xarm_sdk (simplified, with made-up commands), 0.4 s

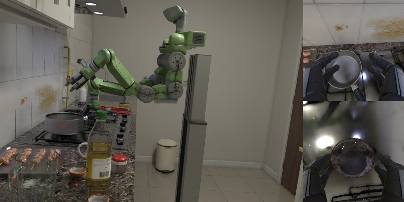R 561 56 24, 0 0 -100, 98 -18 0, 109, tips 18 -62 147, 18 63 147, -18 63 147, -18 -62 147. L 644 274 274, 70 -6 -71, -9 -100 0, 74, tips 18 45 147, 18 -45 147, -18 -45 147, -18 45 147. Base. Camera 296 1785 441, -6 -99 -14, -100 5 8
right.set_servo_cartesian([560.7, 55.9, 23.7, -180.0, 0.2, 79.8])
right.set_gripper_position(737)
right.move_thumb(18.3, -62.4, 146.6)
right.move_index(18.4, 63.0, 147.3)
right.move_middle(-18.4, 63.1, 147.2)
right.move_ring(-18.4, -62.4, 147.0)
left.set_servo_cartesian([644.2, 274.4, 273.9, 179.8, -45.0, -4.9])
left.set_gripper_position(499)
left.move_thumb(18.4, 45.2, 147.0)
left.move_index(18.4, -44.9, 146.5)
left.move_middle(-18.4, -44.9, 146.5)
left.move_ring(-18.4, 44.6, 146.5)
base.move(0.0, 0.0, 0.0)

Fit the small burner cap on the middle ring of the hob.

right.set_servo_cartesian([560.3, 55.8, 23.4, -179.9, 0.2, 79.9])
right.set_gripper_position(572)
right.move_thumb(18.3, -53.3, 146.7)
right.move_index(18.4, 45.1, 146.8)
right.move_middle(-18.4, 45.2, 146.4)
right.move_ring(-18.4, -44.2, 146.8)
left.set_servo_cartesian([644.4, 274.4, 273.6, 179.9, -45.1, -5.0])
left.set_gripper_position(500)
left.move_thumb(18.4, 45.0, 147.0)
left.move_index(18.4, -45.2, 146.5)
left.move_middle(-18.4, -45.2, 146.5)
left.move_ring(-18.4, 44.9, 146.5)
